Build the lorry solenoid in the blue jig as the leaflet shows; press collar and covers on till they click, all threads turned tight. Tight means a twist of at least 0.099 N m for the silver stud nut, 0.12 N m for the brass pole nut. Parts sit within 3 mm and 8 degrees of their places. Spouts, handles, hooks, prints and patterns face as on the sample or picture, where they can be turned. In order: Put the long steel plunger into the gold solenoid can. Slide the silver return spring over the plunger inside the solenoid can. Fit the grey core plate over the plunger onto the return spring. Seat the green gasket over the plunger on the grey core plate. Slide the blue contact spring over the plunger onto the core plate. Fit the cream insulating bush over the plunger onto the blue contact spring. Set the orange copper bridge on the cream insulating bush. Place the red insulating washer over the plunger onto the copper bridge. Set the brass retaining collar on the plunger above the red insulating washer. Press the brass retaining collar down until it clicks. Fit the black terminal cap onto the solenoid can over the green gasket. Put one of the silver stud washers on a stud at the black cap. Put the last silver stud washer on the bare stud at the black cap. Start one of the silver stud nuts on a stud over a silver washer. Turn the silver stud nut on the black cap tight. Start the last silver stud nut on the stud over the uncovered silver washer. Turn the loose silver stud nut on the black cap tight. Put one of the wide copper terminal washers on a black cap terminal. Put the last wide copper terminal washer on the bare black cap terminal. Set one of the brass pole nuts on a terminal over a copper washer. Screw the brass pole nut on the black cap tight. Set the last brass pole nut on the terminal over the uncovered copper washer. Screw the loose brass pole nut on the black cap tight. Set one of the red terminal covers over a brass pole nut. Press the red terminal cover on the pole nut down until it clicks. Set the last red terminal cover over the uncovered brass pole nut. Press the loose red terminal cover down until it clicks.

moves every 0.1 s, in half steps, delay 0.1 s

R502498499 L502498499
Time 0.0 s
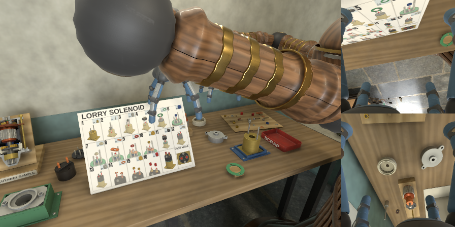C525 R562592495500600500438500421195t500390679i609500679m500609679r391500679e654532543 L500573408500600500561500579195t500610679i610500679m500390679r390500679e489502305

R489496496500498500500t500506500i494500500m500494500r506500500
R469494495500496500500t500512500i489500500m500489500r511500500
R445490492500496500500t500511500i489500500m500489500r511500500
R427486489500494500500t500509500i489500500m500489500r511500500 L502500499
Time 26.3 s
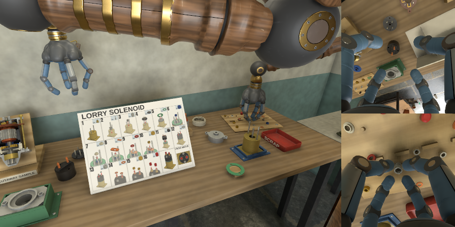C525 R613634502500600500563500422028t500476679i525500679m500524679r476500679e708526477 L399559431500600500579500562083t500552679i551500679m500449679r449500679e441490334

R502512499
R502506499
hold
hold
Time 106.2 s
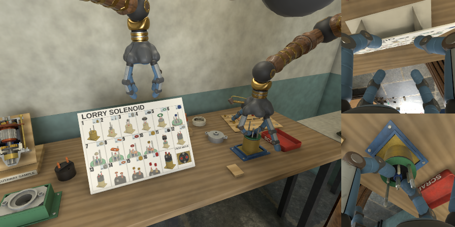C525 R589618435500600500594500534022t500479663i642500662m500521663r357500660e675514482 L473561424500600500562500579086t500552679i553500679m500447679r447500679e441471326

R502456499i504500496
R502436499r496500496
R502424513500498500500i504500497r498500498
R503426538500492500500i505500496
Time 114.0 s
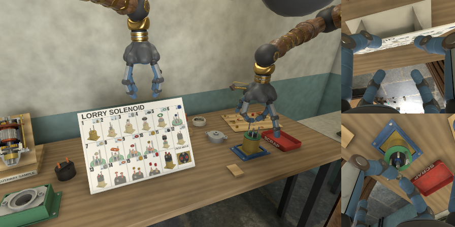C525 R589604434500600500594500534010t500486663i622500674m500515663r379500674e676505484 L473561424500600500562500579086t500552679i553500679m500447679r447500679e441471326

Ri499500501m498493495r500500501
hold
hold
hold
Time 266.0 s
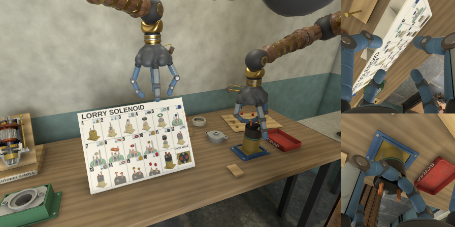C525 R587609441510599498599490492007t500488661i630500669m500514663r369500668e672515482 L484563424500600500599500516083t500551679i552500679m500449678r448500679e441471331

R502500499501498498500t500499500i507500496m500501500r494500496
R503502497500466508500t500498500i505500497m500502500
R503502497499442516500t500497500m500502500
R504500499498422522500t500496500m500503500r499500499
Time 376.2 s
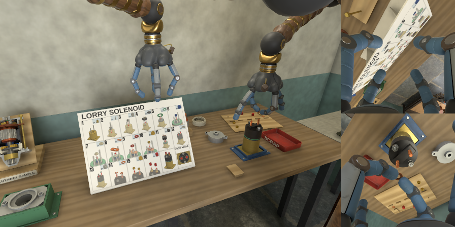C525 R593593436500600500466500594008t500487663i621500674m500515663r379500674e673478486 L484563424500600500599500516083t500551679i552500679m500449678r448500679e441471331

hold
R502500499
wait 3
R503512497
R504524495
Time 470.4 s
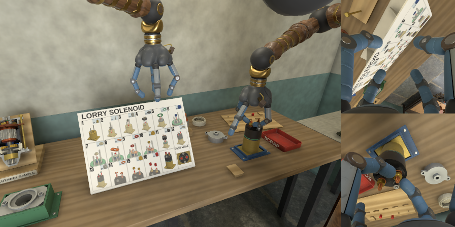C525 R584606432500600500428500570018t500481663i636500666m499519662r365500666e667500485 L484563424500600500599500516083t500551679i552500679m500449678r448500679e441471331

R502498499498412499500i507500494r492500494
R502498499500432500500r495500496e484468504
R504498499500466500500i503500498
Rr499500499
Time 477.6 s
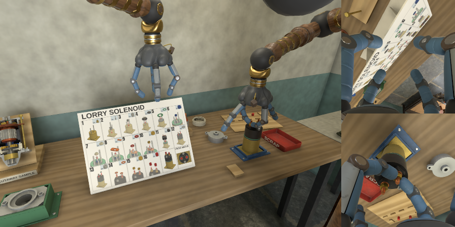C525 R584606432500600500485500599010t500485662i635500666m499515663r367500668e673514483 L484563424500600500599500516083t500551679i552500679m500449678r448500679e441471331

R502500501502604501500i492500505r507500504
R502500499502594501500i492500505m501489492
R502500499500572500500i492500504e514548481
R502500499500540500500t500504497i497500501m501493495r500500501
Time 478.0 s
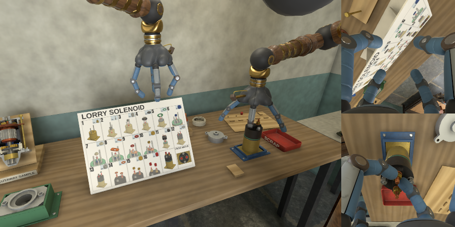C525 R584606433500600500555500584010t500485662i626500672m499515662r374500673e678526478 L484563424500600500599500516083t500551679i552500679m500449678r448500679e441471331

R502500499502500501500t500501499i504500498m500499499r497500499
R502498499502462501500t500499500i506500497m500501500r497500498
R503498497500426500500t500498500m500501500e484454518
R503500497500404500500t500498500m500502500r498500499
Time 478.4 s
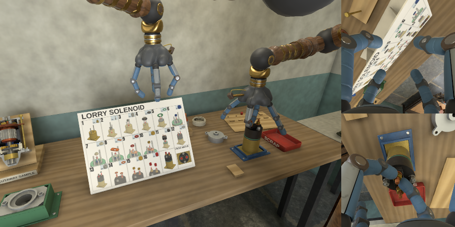C525 R584606433500600500547500588012t500484663i627500671m498516663r373500672e676522480 L484563424500600500599500516083t500551679i552500679m500449678r448500679e441471331

R502500499500396500500t500497500m500502500
R502498499498396499500t500497500m501502499r495500497e476440518
R502498499498398499500r495500496
R503498497499400502500i503500498r495500496
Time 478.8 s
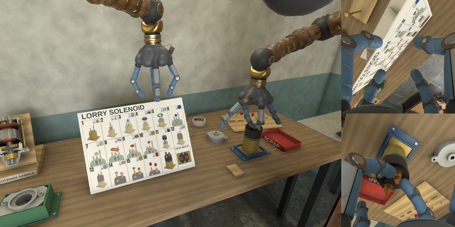C525 R584606433500600500471500596018t500481663i628500670m499518662r372500672e670508484 L484564424500600500599500516083t500551679i552500679m500449678r448500679e441471331

R502498499499400502500i510500494r495500496
R502498499500400500500i512500492m501501501r485500488e474446509
R504498499500406500500i511500492
R502498499498418499500i509500493r487500490
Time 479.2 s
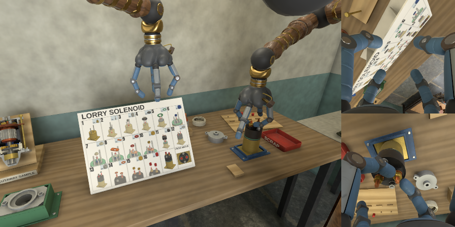C525 R584606432500600500413500549019t500480663i638500664m500519662r369500670e664496486 L484564424500600500599500516083t500551679i552500679m500449678r448500679e441471331

R502500499500446500500r493500494
R502500499500478500500i504500497r495500496
Rr494500496
hold
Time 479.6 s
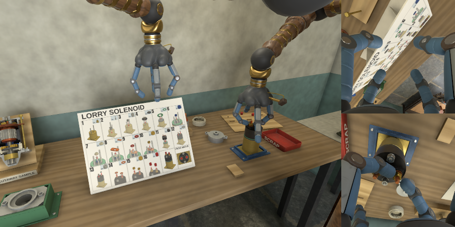C525 R584606432500600500402500518020t500480663i646500658m500519663r364500666e662492486 L484564424500600500599500516083t500551679i552500679m500449678r448500679e441471331

Rr495500496
Rr494500494
Rt500504500m500496500
R505498497500504500500t500505500m500495500
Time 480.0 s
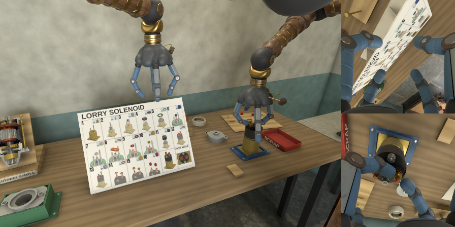C525 R584606433500600500402500518020t500480663i646500658m500519663r357500660e662492486 L484563424500600500599500516083t500551679i552500679m500449678r448500679e441471331

R505498497500514500500t500505500m500495500
R502498499500534500500t500501500m500495500e511526497
R502500499500558500500t500504497m500493495r496500496
R502500499500580500500t500510492i496500503m500485487r499500499
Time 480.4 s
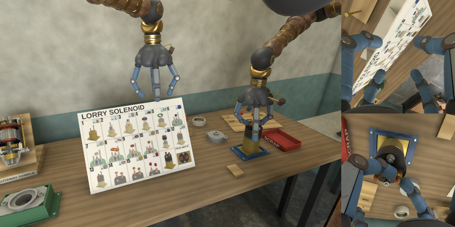C525 R585606432500600500407500536012t500484664i646500658m500516664r360500662e665496486 L484563424500600500599500516083t500551679i552500679m500449678r448500679e441471331

R502500499500594500500t500515487i492500507m500478479r503500502
R502498499502598501500i492500507r505500504e528558491
R502498499502600501500t500515489i492500506m500477481r505500504
R502498499500602500500i492500506r503500502
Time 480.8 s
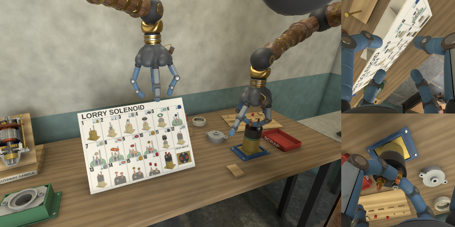C525 R585606432500600500453500588009t500486662i639500664m499514662r367500668e671508484 L484564424500600500599500516083t500551679i552500679m500449678r448500679e441472331

R502498499500604500500t500514489i492500505r502500502e526562483
R502498499500604500500i492500505r502500501
R502498499502604501500i493500505r502500501e523566478
R502498499502588501500i492500505
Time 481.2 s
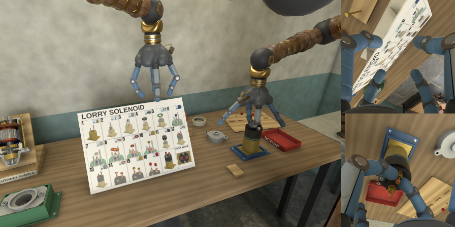C525 R584606433500600499530500595009t500486662i629500671m499514663r371500671e676522480 L484563424500600500599500516083t500551679i552500679m500449678r448500679e441471331

R502498499500564500500t500513489i494500503m502478482r497500498
R502498499500528500500t500507495i499500500m501489492r497500498
R502498499502490501500t500499500i505500497m500499500r497500498
R502498499502450501500m500501500e488468513
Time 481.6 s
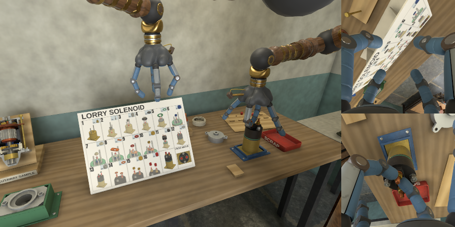C525 R585606433500600500562500578009t500486662i623500674m499514663r374500673e678526478 L484563424500600500599500516083t500551679i552500679m500449678r448500679e441471331

R503498497500416500500t500498500m500502500
R503500497500398500500t500498499m500502499e479438523
R502500499500396500500t500497499m501503499
R502498499498396499500t500497499e476440518
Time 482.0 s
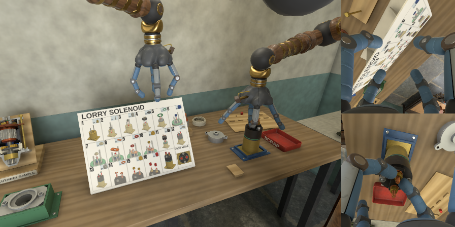C525 R585606432500600501504499600015t500483662i628500672m498517663r376500674e673513483 L484564424500600500599500516083t500551679i552500679m500449678r448500679e441471331

R502498499498398499500t500498500
R502498499500400500500i507500495r491500494
R502498499500400500500t500500501i512500492r489500493e474442511
R502498499498402499500i512500491r483500488
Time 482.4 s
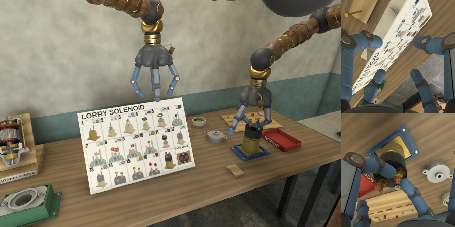C525 R584606432500600501432500574019t500481662i631500670m499519663r373500673e666500485 L484563424500600500599500516083t500551679i552500679m500449678r448500679e441471331

R504498499498410499500i511500491m501500500r489500492
R504498499500424500500t500502500i509500493m501498500r488500490
R502500499500460500500t500505500m501495500r492500493
R502498499500496500500
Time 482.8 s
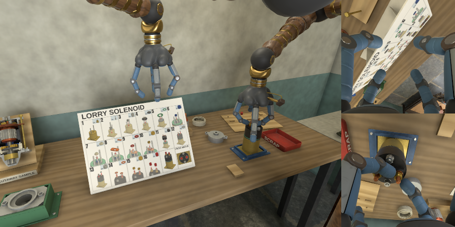C525 R585606432500600500402500521017t500482663i644500659m500518663r358500662e662492486 L484564424500600500599500516083t500551679i552500679m500449678r448500679e441471331

R502498499499530502500t500505500m500495500e515522498
R502500499499554502500t500502498m500496497r498500498
R502500499500576500500t500508493i495500504m499487490r501500501
R502500499500592500500t500513488i492500506m499479482r505500504e525554493
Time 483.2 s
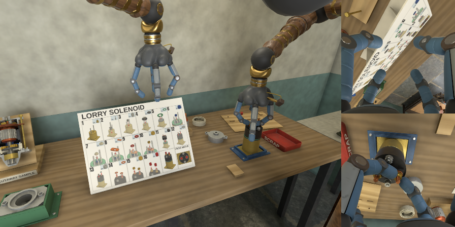C525 R585606432500600500412500547011t500485663i646500658m500516663r356500660e666497486 L484563424500600500599500516083t500551679i552500679m500449678r448500679e441471331

R501500498500598500500t500515488i492500506m499477481r508500507
R502498499500600500500i492500506r509500507e528558489
R502498499500602500500i492500506m502478481r508500506
R502498499502604501500i492500505r508500506e526566483
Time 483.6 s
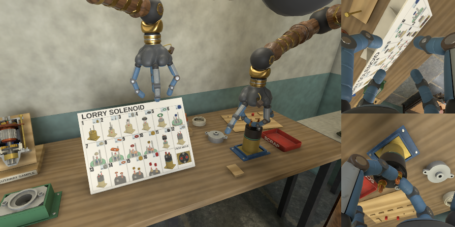C525 R584606432500600499467501594009t500486662i636500665m498514662r364500666e672510483 L484564424500600500599500516083t500551679i552500679m500449678r448500679e441471331

R502498501502604501500i492500505r507500505
R502498499500604500500i492500505
R502498499500592500500i492500505m503477481r501500501e521558479
R502498499500570500500i492500504
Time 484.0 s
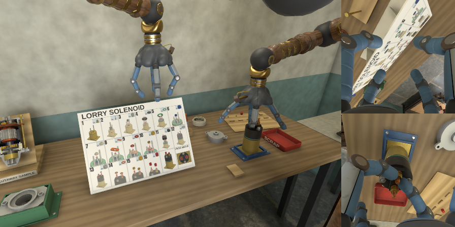C525 R584606433500600500544500590009t500486662i627500671m498514662r372500672e677524479 L484563424500600500599500516083t500551679i552500679m500449678r448500679e441471331

R502498499502536501500t500508494i498500501m502487490
R502500499502496501500t500501499i504500498m500499499r499500500
R503500497500458500500t500499500i506500497m500501500
R503500497500422500500t500498500m500502500e484452518
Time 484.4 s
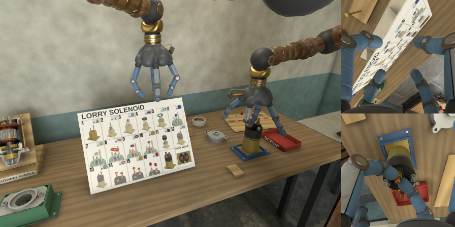C525 R584606433500600500557500582010t500486662i624500673m498515663r372500672e677524479 L484563424500600500599500516083t500551679i552500679m500449678r448500679e441471331

R502498499500402500500t500498500m500502499
R502498499500396500500t500497500m501502500r501500501e475436522
R502498499500396500500m501502499
R502500499500398500500t500498500r500500501
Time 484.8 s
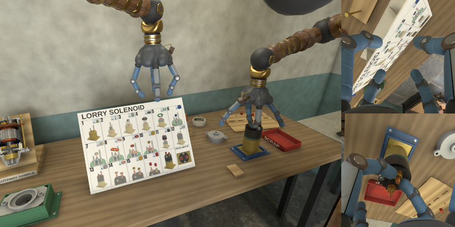C525 R584606433500600501488500599016t500483662i627500671m498518663r371500671e671510483 L484564424500600500599500516083t500551679i552500679m500449678r448500679e441471331

R502498499498400499500i504500498m500501500r497500498e478446512
R504498499498400499500i511500493m501501500r492500494
R504498499499400502500i514500490m501501501r493500495
R504498499500408500500i513500490r488500491
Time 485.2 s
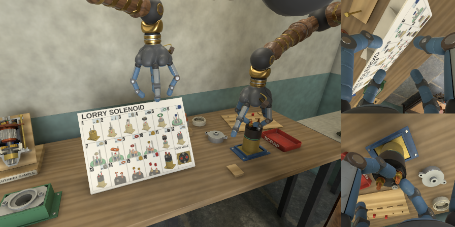C525 R585606433500600500422500563018t500481662i633500667m499519662r369500670e666498486 L484563424500600500599500516083t500551679i552500679m500449678r448500679e441471331

R502498499500420500500t500501501i510500492m501499501r485500488e476458503
R502498499500452500500t500504500m500495500
R503500497500488500500t500505500m500495500
R502500499500524500500t500505500m500495500
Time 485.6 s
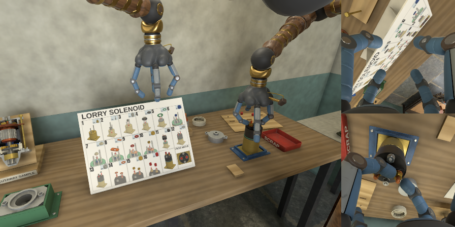C525 R585606432500600500402500520014t500483663i645500658m500517663r355500659e662492486 L484564424500600500599500516083t500551679i552500679m500449678r448500679e441471331

R502498499500550500500t500501499m500498498
R502500499500572500500t500507494i496500504m500489491r502500502
R501500498500590500500t500512489i493500506m500480483r506500505e527558493
R502500501500598500500t500515488i492500506m500477481r510500508
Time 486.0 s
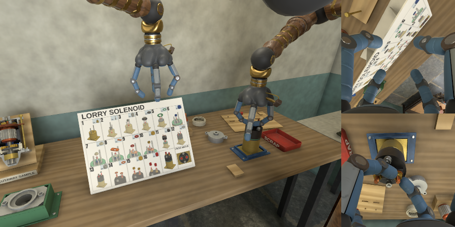C525 R585606432500600500419500559010t500485662i644500659m500515662r355500658e666500485 L484563424500600500599500516083t500551679i552500679m500449678r448500679e441471331

R502498501500600500500t500514489i492500506r509500507
R502498499500600500500i492500506r508500506e527558487
R502498499502602501500i492500505r508500506
R502498499502604501500i492500505r508500505
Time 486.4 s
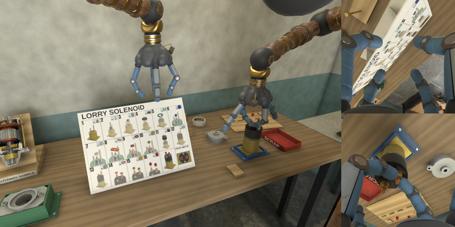C525 R584606432501600500482501598009t500486662i634500667m498514662r365500667e672513483 L484563424500600500599500516083t500551679i552500679m500449678r448500679e441471331

R502500499500604500500i492500505r508500505e527566479
R502498499500598500500i492500505r507500504
R502498499502576501500i492500505m502478482r507500504
R502498499502544501500t500509493i496500502m502485489r504500502
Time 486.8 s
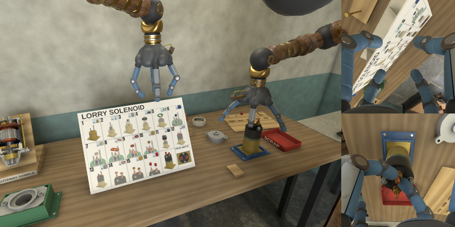C525 R584606433501600500554500584009t500486662i625500673m499514662r374500673e677525478 L484563424500600500599500516083t500551679i552500679m500449678r448500679e441471331

R502498499500504500500t500502498i503500498m500496497r498500499
R502500499500466500500t500499500i506500497m500501500r495500497e496484507
R503500497499428502500t500498500i505500497m500502500
R503500497499404502500t500498500m501502500
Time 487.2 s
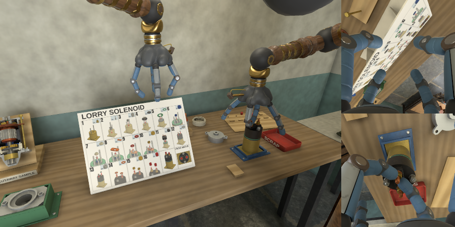C525 R584606433500600500549500587010t500485662i627500672m498515662r374500672e676522480 L484563424500600500599500516083t500551679i552500679m500449678r448500679e441471331

R502500499500396500500t500497500m501502500e473438521
R501498498500396500500t500497500m501503500
R502498499500398500500
R502498499500398500500i505500497r496500497e475442514
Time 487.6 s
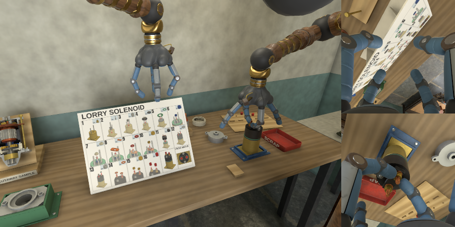C525 R584606432500600500473500596017t500482662i627500671m498518662r372500671e670507484 L484564424500600500599500516083t500551679i552500679m500449678r448500679e441471331

R504498499500400500500i511500492m501501500r489500493
R504498499500402500500i514500490r486500490
R504498499498406499500i512500491r488500491e476452505
R502498499498416499500i508500494r494500494
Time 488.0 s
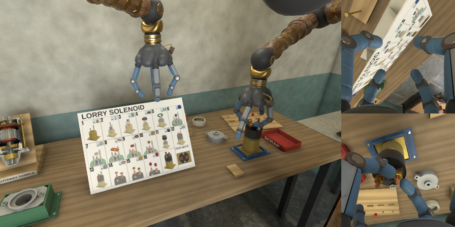C525 R585606433500600501414500551019t500481662i638500663m499519663r360500663e664496486 L484563424500600500599500516083t500551679i552500679m500449678r448500679e441471331

R502500499500442500500i505500496
R502498499500474500500i503500497r495500496
Ri502500498r494500494
hold
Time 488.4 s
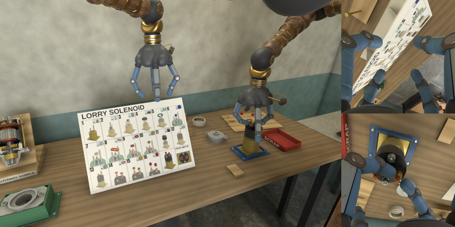C525 R585606432500600500402500517019t500481662i644500658m499519663r360500663e662491486 L484564424500600500599500516083t500551679i552500679m500449678r448500679e441471331

R502500499i501500499
Rt500504500m501495500
R502500499500498500500
Rt500504500
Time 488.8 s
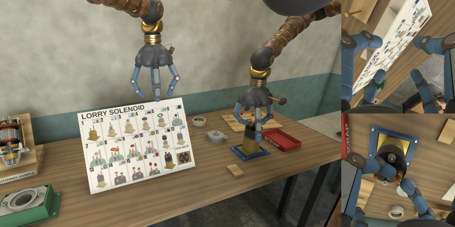C525 R585606432500600500401500517013t500484662i645500657m500516663r360500663e662492486 L484563424500600500599500516083t500551679i552500679m500449678r448500679e441471331

Rt500500501m500495500
Rt500503498i499500501m500495496r495500496
R502498499500502500500t500509493i497500503m500486489r498500498
R504500499500512500500t500514488i494500505m500479481r502500502
R504500499499524502500t500514488i492500506m500479482r507500505
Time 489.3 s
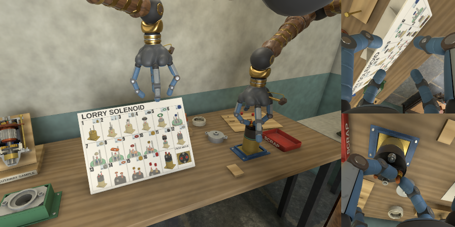C525 R585606433501600500402501519009t500485662i644500659m500514662r359500662e662492486 L484564424500600500599500516083t500551679i552500679m500449678r448500679e441471331

R502498499500530500500t500514489i492500506m500478482r507500506
R502498499500532500500i492500506r507500505
R502498499502532501500i492500505r508500505
R502500499502532501500i492500505r508500505
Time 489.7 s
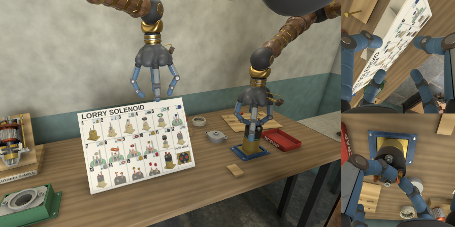C525 R585606432500600500408500540009t500486662i635500666m500514662r368500669e664495486 L484563424500600500599500516083t500551679i552500679m500449678r448500679e441471331

R502500499500532500500i492500505e513526498
R502500499500532500500i493500504r506500504
R502500499500532500500i493500504r505500503
R502500499500532500500i493500504
